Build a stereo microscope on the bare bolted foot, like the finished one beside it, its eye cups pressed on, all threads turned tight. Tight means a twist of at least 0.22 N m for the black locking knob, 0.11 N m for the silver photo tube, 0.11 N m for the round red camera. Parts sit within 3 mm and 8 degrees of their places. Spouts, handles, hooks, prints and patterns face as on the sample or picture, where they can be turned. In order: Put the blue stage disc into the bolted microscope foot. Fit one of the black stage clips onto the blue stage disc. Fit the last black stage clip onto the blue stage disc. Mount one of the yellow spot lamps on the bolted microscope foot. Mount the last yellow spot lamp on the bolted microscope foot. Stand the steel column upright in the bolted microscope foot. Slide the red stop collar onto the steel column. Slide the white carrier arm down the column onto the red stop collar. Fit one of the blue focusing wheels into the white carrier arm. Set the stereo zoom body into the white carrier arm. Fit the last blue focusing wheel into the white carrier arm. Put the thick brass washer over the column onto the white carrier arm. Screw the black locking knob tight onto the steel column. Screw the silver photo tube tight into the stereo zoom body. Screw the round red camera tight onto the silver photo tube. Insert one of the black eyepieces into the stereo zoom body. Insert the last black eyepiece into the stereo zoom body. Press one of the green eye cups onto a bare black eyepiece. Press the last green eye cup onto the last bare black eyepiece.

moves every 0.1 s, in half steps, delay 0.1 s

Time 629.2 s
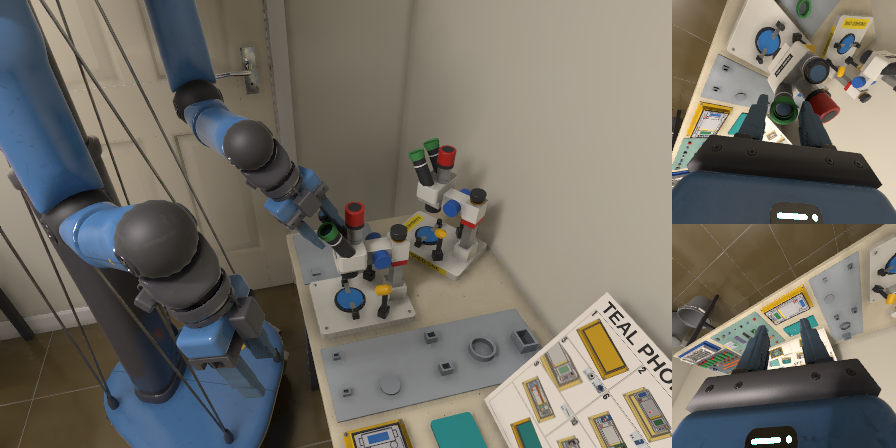C541 R474629326532595496513500599044e402607377 L494639403550586511563455564044e425604465

L479464498
L472458506499500501500
L470464521499500504504
L476482549499500507500
L484502575499498507500
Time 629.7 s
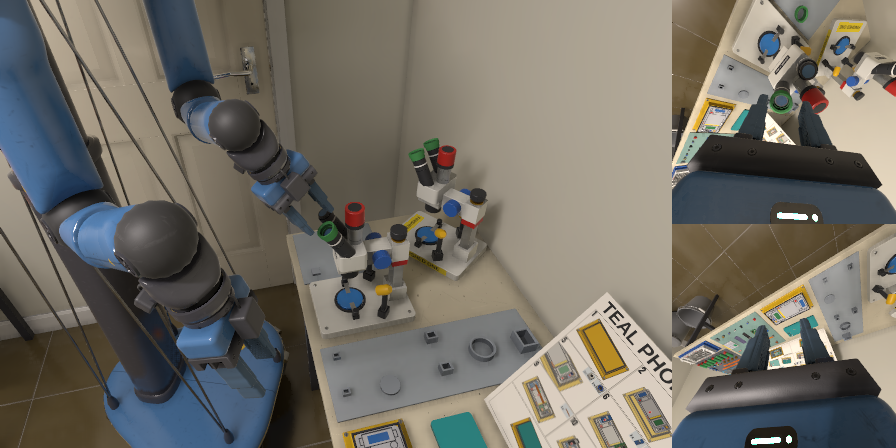C541 R474630326532595496513500599044e402607377 L488631405549587510564457564044e424604466

L491522590497498511500
L500538593497498514500
L507550589497498517500
L511558582496498518500
L517566574496498521500
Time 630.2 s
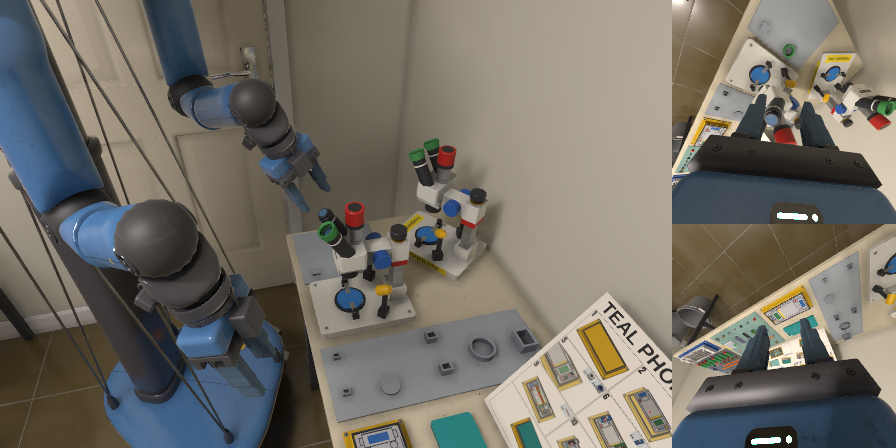C541 R474629326532595496513500599044e402607377 L487639430536593507568468566048e415607485

L522572565496498524500
L529578552494498523500
L534584540494498523500
L537588523496498521500
L541588507497500517500
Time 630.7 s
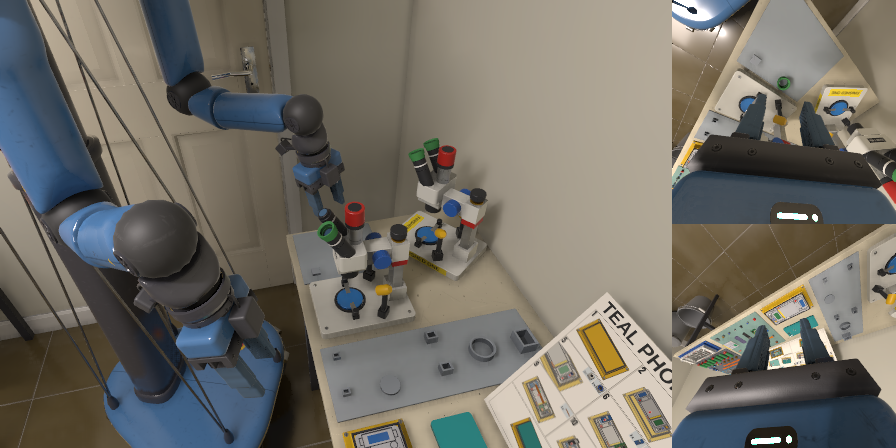C541 R474629326532595496513500599044e402607377 L495662445514599503572488569048e419607483

L541588493497500514500
L537588483497498511500
L530584482499498510500
L520574483499500507500
L509558489
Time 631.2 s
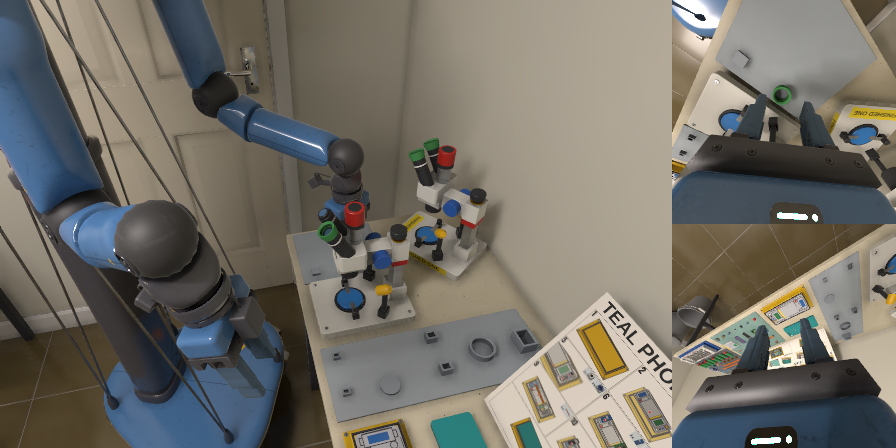C541 R474629326532595496513500599044e402607377 L504684443502600501572498570048e433604476

L501540496499500501500
L499518499
L500504500
hold
hold
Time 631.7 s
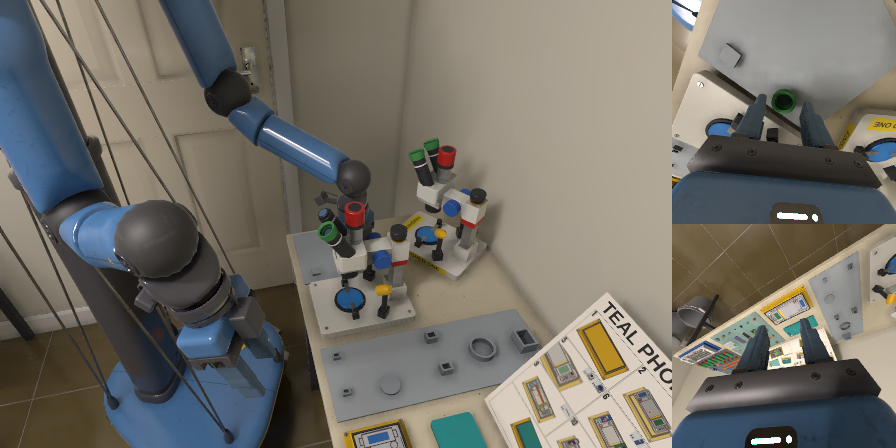C541 R474629326532595496513500599044e402607377 L505693442500600500572500569048e439603474

hold
L500512500
L499524499
L500526497
L501522499
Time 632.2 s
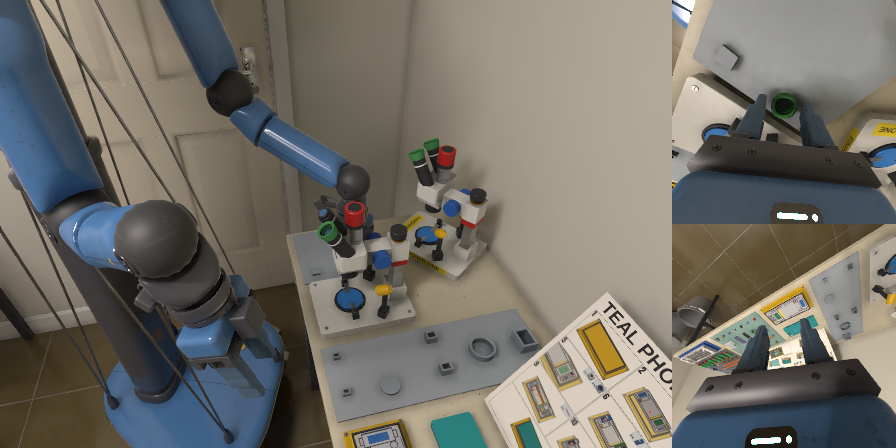C541 R474629326532595496513500599044e402607377 L505698441500600500572500569048e441602472

L500512500
hold
hold
L500498500500498500460
L500498500500498500460
L500500500500500500460
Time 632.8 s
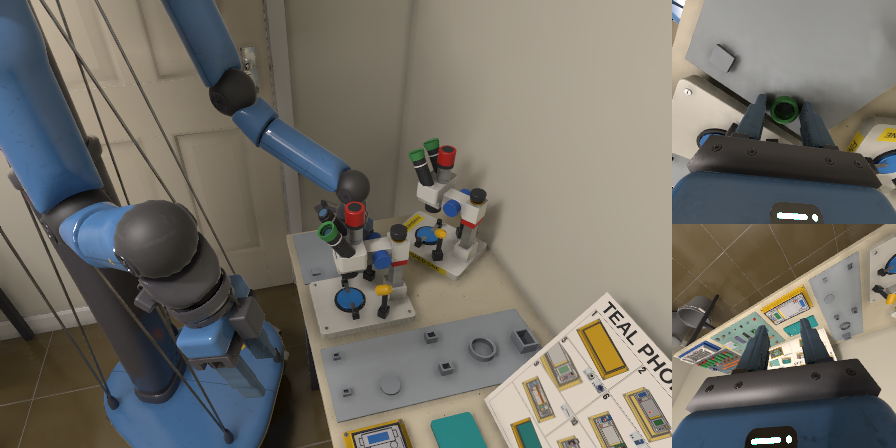C541 R474629326532595496513500599044e402607377 L505699441500600500571500570048e442601472

L500500500500502500460
L500500500500500500490
L500500500500500500490
L500500500500500500490
hold
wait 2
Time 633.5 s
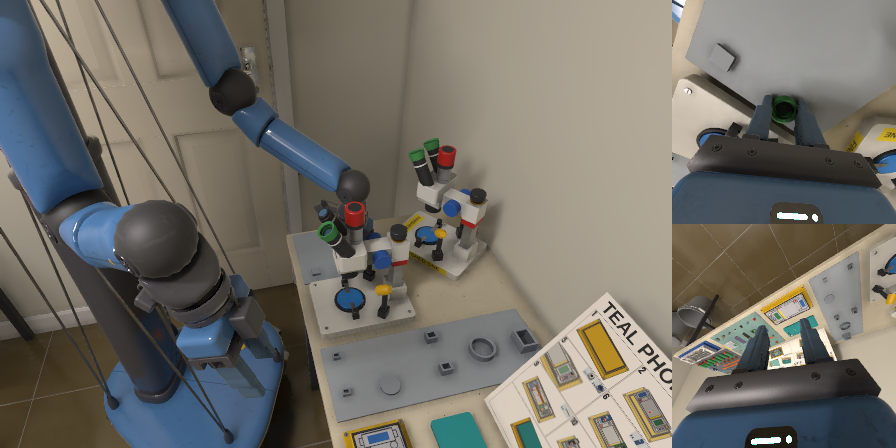C541 R474629326532595496513500599044e402607377 L505699441500600500572500570033e442601472

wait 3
L500502500
hold
hold
L499482501501500499500
L497460506
L489438517501500496500
L479424527501502490500
L470416532503502486500
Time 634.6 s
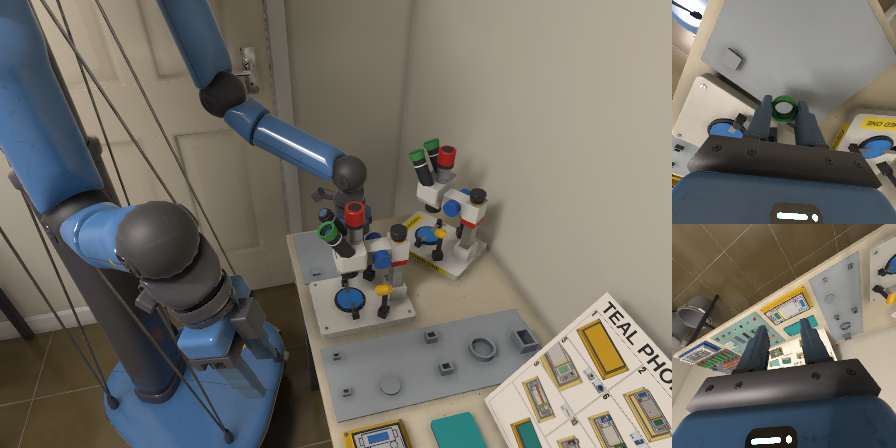C541 R474630326532595496513500599044e402607377 L503687444505600501572496569033e431605477

L465414532504500484500
L462412524504500482500
L462412513506502480500
L463410497506502477500
L465410481506502475500
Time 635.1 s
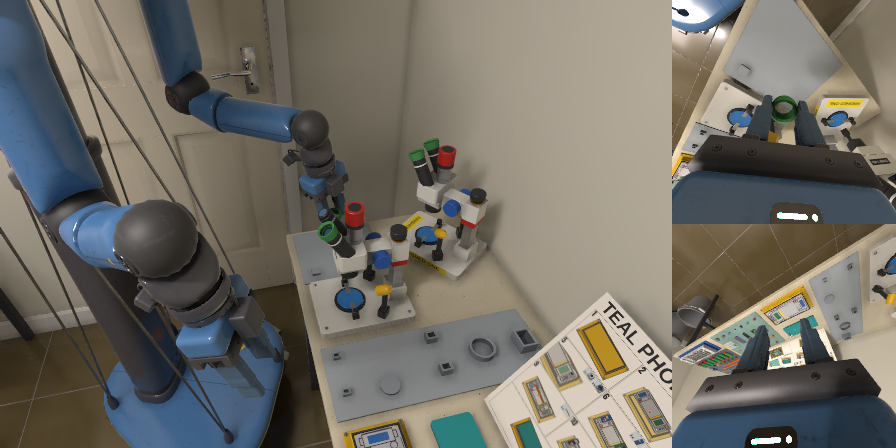C541 R474629326532595496513500599044e402607377 L493662449523597505570480568033e411607488

L469414466506502475500
L475420449506502477500
L482426436504502479500
L489434426504502479500
L493444419504502484500
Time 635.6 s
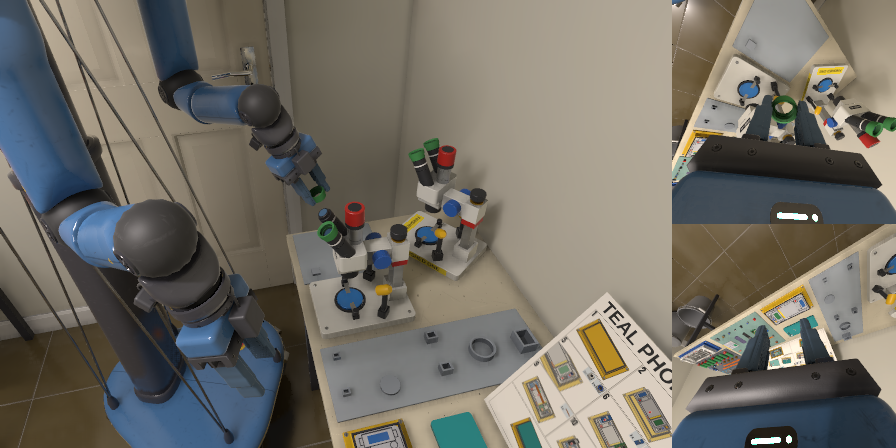C541 R474629326532595496513500599044e402607377 L486641435544589509565461565033e411607489

L498454418503502489500
L505470428501500490500
L509486443500500494500
L513504468500500497500
L514516489
